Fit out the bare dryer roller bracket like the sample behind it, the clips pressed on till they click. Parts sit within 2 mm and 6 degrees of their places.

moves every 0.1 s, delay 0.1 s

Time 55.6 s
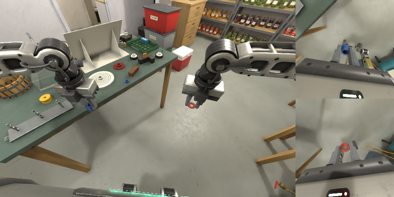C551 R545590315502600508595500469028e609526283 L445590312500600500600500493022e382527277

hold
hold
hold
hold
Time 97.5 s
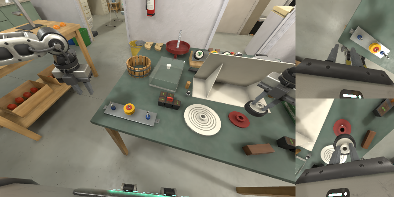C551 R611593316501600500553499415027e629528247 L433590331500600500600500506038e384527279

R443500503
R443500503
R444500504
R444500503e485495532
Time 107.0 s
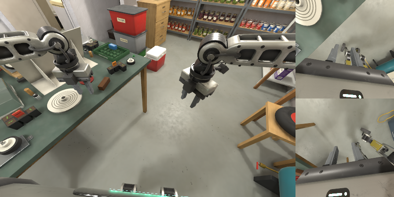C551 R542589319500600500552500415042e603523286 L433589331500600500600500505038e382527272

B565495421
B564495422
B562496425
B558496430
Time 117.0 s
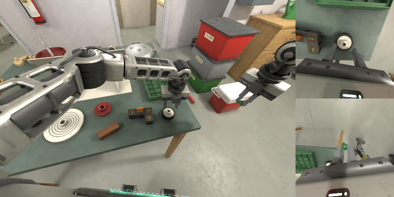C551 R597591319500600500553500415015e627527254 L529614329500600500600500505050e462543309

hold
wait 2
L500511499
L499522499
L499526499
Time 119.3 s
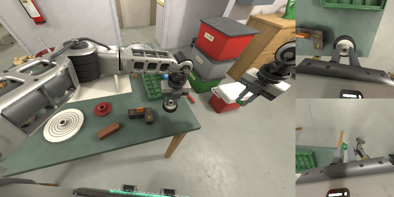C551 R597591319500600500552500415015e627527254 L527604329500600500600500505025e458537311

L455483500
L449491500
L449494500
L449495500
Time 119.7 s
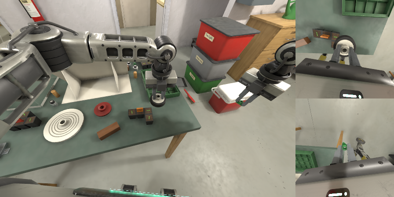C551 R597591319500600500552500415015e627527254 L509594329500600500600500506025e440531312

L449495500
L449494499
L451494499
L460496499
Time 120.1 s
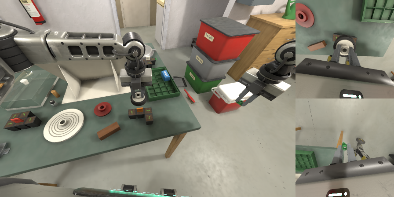C551 R597591319500600500552500415015e627527254 L487592328500600500600500506025e419529307

L471497500
L485498500
hold
L500500500
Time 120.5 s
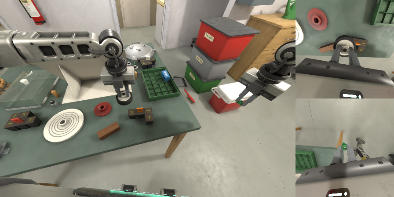C551 R597591319500600500552500415015e627527254 L474591328500600500600500505025e408529302

hold
hold
B495500505
B487500513
B477500522
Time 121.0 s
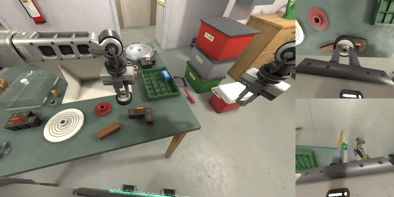C551 R597591319500600500553500415015e627527254 L474591328500600500600500505025e408529301

R499499499 B468499530
L499499499 B460498539
B452498547
B446498553
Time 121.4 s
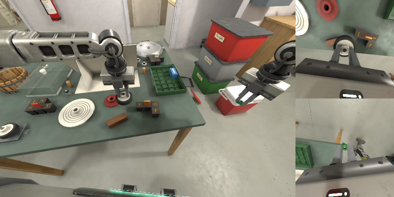C551 R597591319500600500553500415015e627527254 L474591328500600500600500506025e408529301

R499499499 L499499499 B440497558
B436496563
B433496566
B431496568
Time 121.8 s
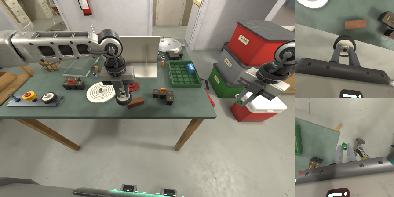C551 R597591319500600500553500415015e627527254 L474591328500600500600500505025e407529301

R500500500 B431495568
R500500500 B431495568
B433496566
B436496563
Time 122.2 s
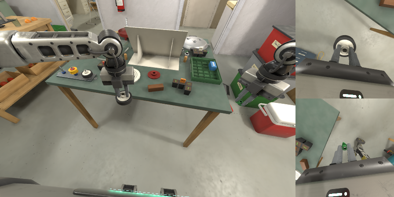C551 R597591320500600500553500415015e627527255 L474591328500600500600500505025e408529301

B441497558
B447497553
B453498546
B460498539
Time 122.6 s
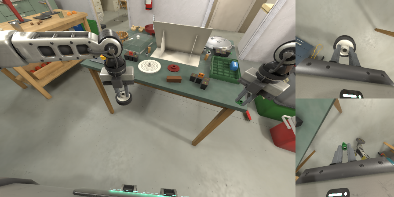C551 R596591320500600500552500415015e627527255 L474591328500600500600500505025e407529302

R501501500 B469499531
R501501500 L501500501 B478500523
B487500513
R501500500 L501500501 B496500506
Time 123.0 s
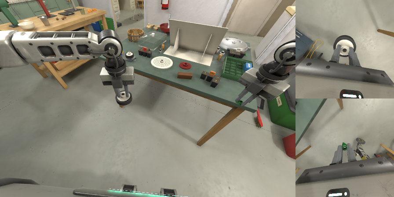C550 R597591320500600500552500415015e627527255 L474591328500600500600500505025e407529302

B505500508
B513500519
R499501502 B521501533
R498500502 L499501501 B528501545
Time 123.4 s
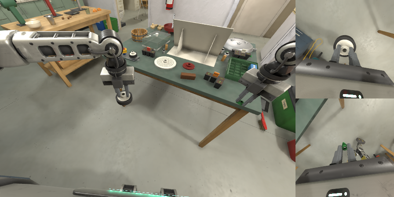C550 R597591319500600500552500415015e627527254 L474590328500600500600500505025e407529302

B535502555
L499501500 B540502563
B544503570
R499500501 B547503574
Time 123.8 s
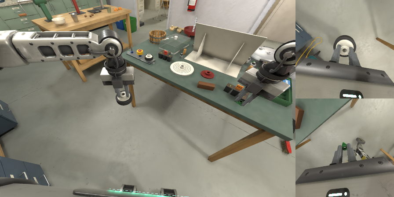C551 R596591320500600500553500415015e627527255 L474591328500600500600500505025e407529302

B548504577
B548504577
L499499500 B547503575
B545503570
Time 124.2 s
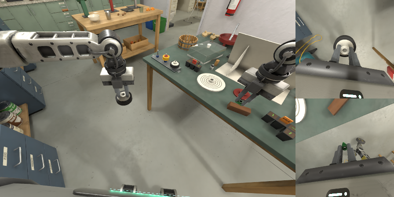C551 R596591320500600500553500415015e627527255 L474591328500600500600500506025e407529301

B541503564
B535502556
B529501547
R501500498 L501499499 B522501536
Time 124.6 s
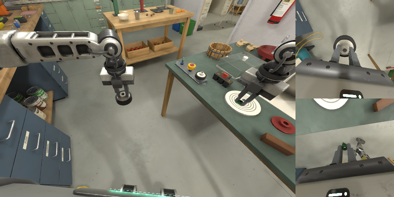C551 R596591319500600500553500415015e627527254 L474591328500600500600500505025e407529301

B515500523
B507500510
R501499498 L502499499 B505500498
B510500485
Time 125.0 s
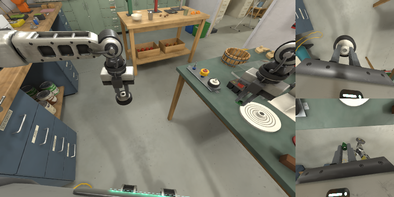C551 R597591319500600500552500415015e627527254 L474591328500600500600500505025e408529301

B521499472
R501501502 B531499460
R502501501 B540498450
B547498441
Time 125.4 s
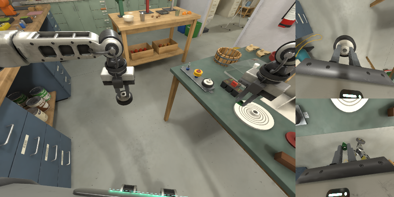C551 R597591319500600500552500415015e627527254 L474591328500600500600500505025e408529302

R501501500 L501500501 B553497433
B557496427
R501501500 B559496424
B560496423
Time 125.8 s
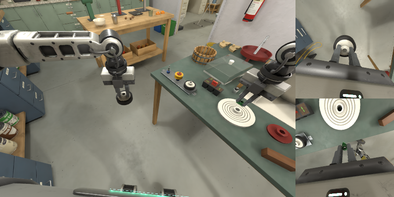C551 R597591319500600500552500415015e627527254 L475591328500600500600500505025e408529302

B560496423
B558496426
B554496431
L501499499 B548497438
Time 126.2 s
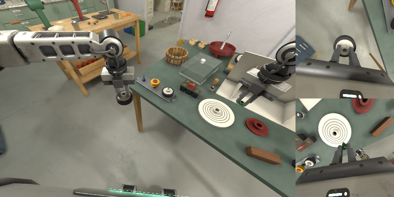C551 R597591319500600500552500415015e627527253 L475591328500600499600500505025e408529302

B542498446
B534498456
R499499500 L499499499 B525499467
B515500480
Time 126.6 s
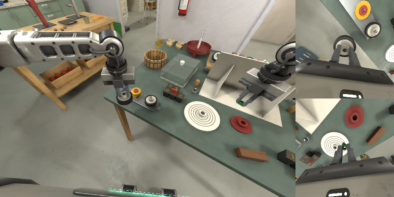C551 R597591319500600500552500415015e627527253 L475591328500600499600500506025e408529301

R499499499 B506500492
R498499500 L498500499
hold
hold
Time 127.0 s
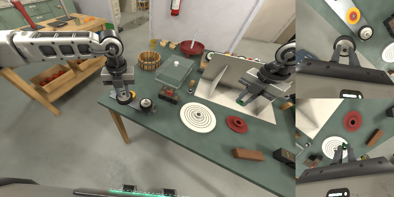C551 R597591319500600500553500415015e627527254 L474591328500600500600500506025e408529302

hold
L493501512
L486502526
L479503538
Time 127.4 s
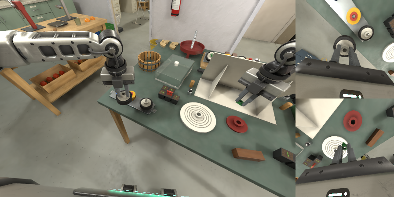C551 R597591319500600500552500415015e627527254 L473591330500600500600500505025e408529302

L476503545
L474503548
L474505547
L475509544
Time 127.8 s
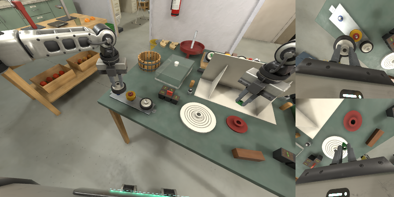C551 R597591319500600500553500415015e627527254 L463592348500600499600500506025e409530302

L479514539
L487517524
L496517510
L500511502
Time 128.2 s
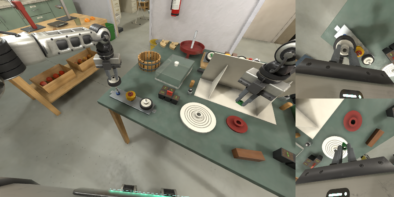C551 R597591319500600500553500415015e627527254 L454598364500600499600500506025e414534305

hold
hold
hold
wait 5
L500508499
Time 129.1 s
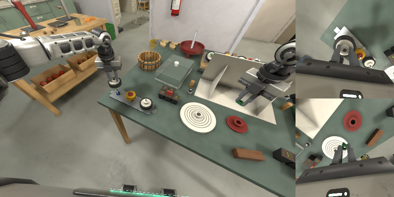C551 R597591319500600500552500415015e627527254 L454601364500600500600500505025e415535305

L500515499
L500516499
L500512500
L500511500
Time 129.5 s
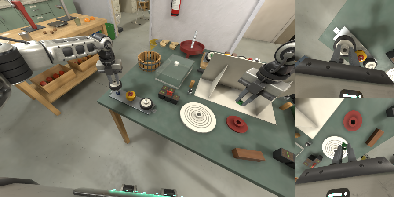C551 R597591319500600500553500415015e627527254 L454606364500600500600500506025e415537305

L500514500
L500519500
L500522500
L500520500
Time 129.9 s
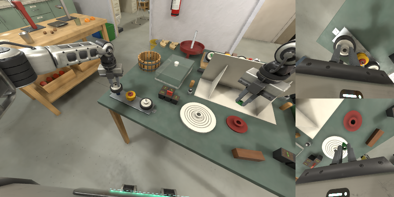C551 R597591319500600500553500415015e627527254 L454612364500600500600500506025e416540305

L500514500
L500508500
hold
hold
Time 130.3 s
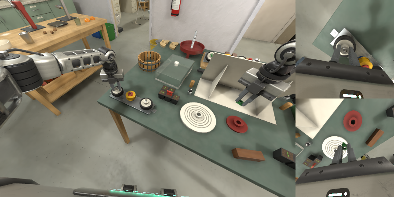C551 R597591319500600500553500415015e627527254 L454618364500600500600500505025e418544305

R486500503500498500500 L500501500500500500517
R471500506500496500500
R458500510500495500500
R451501511500494500500 L500498500
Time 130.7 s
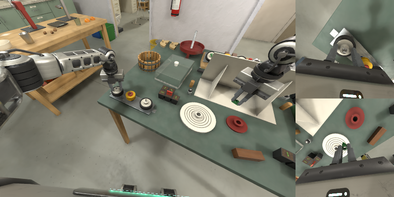C551 R591591321500600500555500416015e625527258 L454619364500600500600500505042e418544305

R447501512500493500500 L500487500
R446500512500493500500e476497538 L499474499
R446500512500494501500e473496537 L494464493
R446501512500494501500e469497536 L488460486
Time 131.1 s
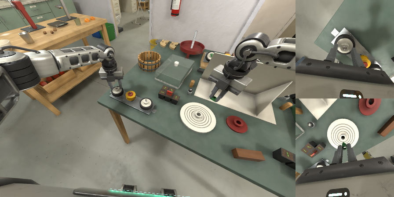C551 R569592325501600500563499422015e617526273 L454614364500600500600500506042e416541305

R446501511500493500500 L480467475e464483482
R446499512500493500500 L473476466e459485475
R446499512501493501500 L470482462e460487472
R447502511501493501500 L469486461
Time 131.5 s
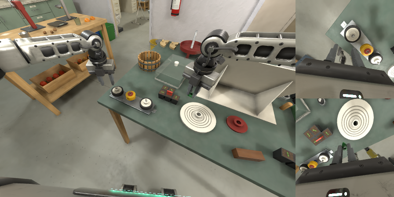C551 R545591330500600499570499429015e602524288 L446599354500600500600500505042e402533298

R447501512500493500500 L469487462
R446500512500494500500 L470487463
R446500512500494500500 L476490469
R447501512501493500500 L483492478
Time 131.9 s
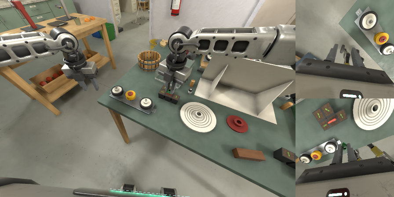C551 R522591335500600499577499436015e583525299 L433592338500600500600500505042e387529283

R451506511501493501500 L491496489
R457512510500494501500
R474516507500496500500 L500500500
R490517502
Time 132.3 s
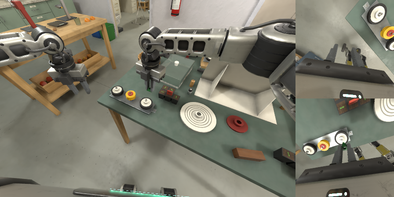C551 R501593340500600499583500444015e562529304 L429590332500600500600500505042e382529277

R500511501
R501504500
hold
hold
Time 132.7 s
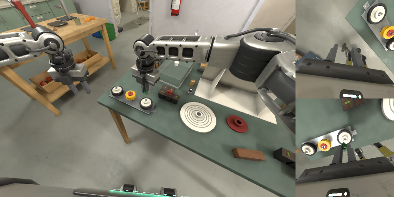C551 R498598340500600500584500445015e559531304 L429590332500600500600500505042e382529277

hold
R500500500
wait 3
R500511500
R500522499
R500526499
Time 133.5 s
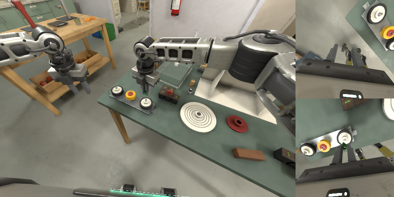C551 R498601340500600499583499445015e559532304 L429590332500600500600500505042e382529277

R500524500
R500518500
R500513500
R500510500
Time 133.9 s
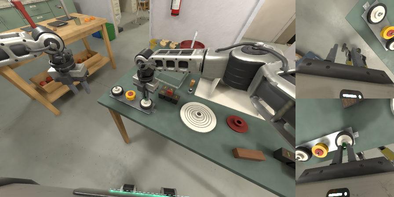C551 R498610340500600500583500445015e558537304 L429590332500600500600500505042e382529277

R500510500
R500510500
R500511500
R500513500
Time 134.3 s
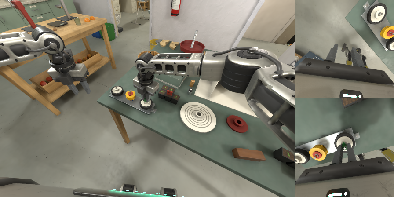C551 R498613341500600500583500445015e557540304 L429590332500600500600500505042e382529277

R500517500
R500518500
hold
hold
R500512500
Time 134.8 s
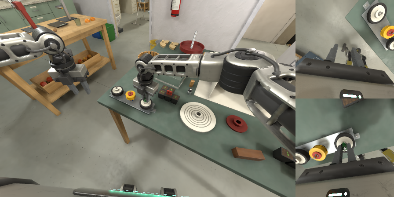C550 R498614341500600500583500445015e556540304 L429590332500600500600500505042e382529278

R500507500
R500503500
R500499500
hold
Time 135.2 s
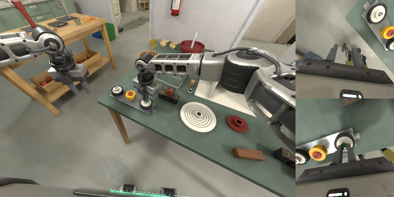C551 R498614340500600500583500445015e557540304 L429590332500600500600500505042e382529277

R500498500
hold
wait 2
R500498500500500500515 L500488500
L500474500
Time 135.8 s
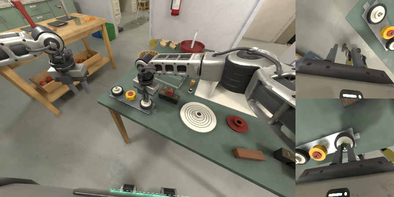C551 R498614340500600500583500445015e557540303 L429590332500600500600500505042e382529277

L500462499
R500496500 L500457499
R501486499 L500461500e502486502
R505474498 L500471500
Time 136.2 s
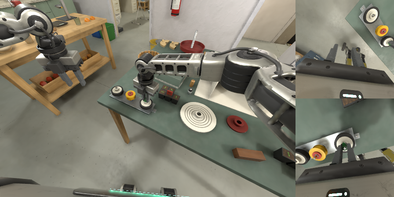C551 R498614340500600500583500445024e557540303 L429575332500600500600500505042e382525276

R517470493 L500485500
R529470488
R540475485
R545483483
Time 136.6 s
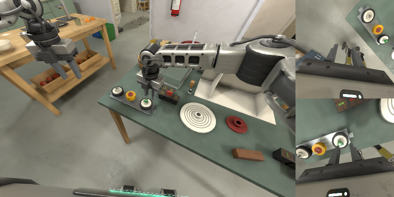C551 R505602338500600500583500445030e567533303 L429569332500600500600500505042e383523277

R547487481
R547488481
R547488482
R545489482
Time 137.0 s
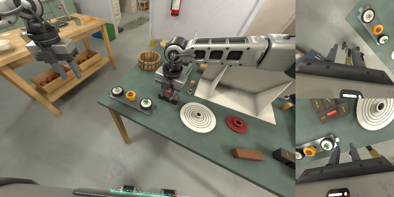C551 R524596330500600500583500445030e588528297 L429569332500600500600500505042e383523277

R537490485
R526493489
R514497495
Re502496498
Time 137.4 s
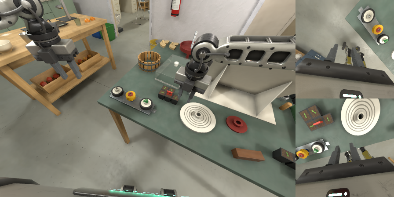C551 R540591324500600500583500445030e602526288 L429569332500600500600500505042e383523277

R500500500
R499500500500500500500
hold
R500500500 B498500496
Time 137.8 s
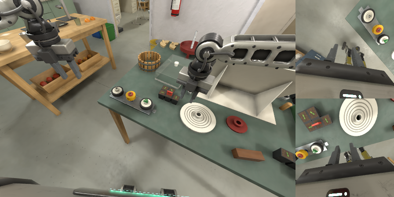C551 R542591324500600500583500445030e603524288 L429569332500600500600500505042e383523277

B495500488
B492500479
R501500499 B490500471
L501500500 B487500463
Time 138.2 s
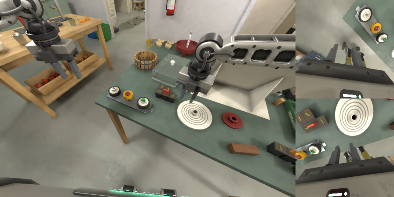C551 R542591323500600500583500445030e602524289 L429569332500600500600500505042e382523276

B484501456
B481501449
B479501442
R501500499 L501500500 B477501436
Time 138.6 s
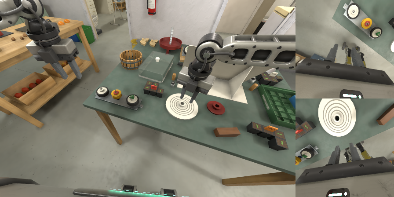C551 R542591323500600500583500445030e602524291 L429569332500600500600500505042e382523276

B475502431
B473502426
B472502423
B471502420
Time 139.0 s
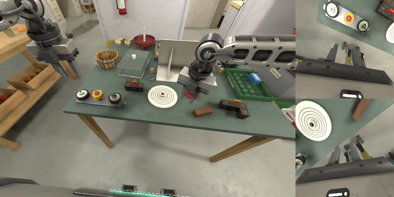C551 R542591323500600500583500445030e602524292 L429569332500600500600500505042e382523275

B471502418
L500500500 B470502417
B470502417
B470503418
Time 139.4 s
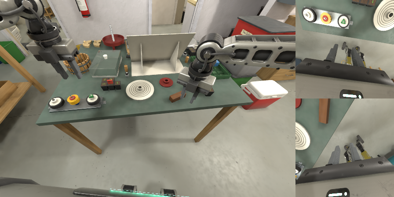C551 R542591323500600500583500445030e601524292 L429569332500600500600500505042e381523275

B471503420
B472502422
B474502425
B475502430
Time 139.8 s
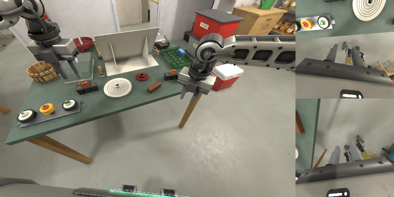C551 R542591323500600500583500445030e602524292 L429569332500600500600500505042e382523276

B477501435
L499500500 B479501441
B481501447
L499500500 B483501454
